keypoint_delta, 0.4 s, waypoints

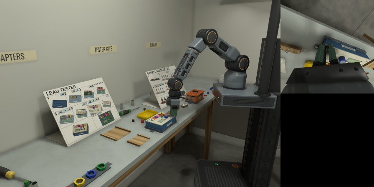R 206 479 1207, 0 100 0, -4 0 -100, 13. Base. Camera 540, 0 28 96, 100 1 0

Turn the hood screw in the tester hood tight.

R501500499472500490526500515 B500500500
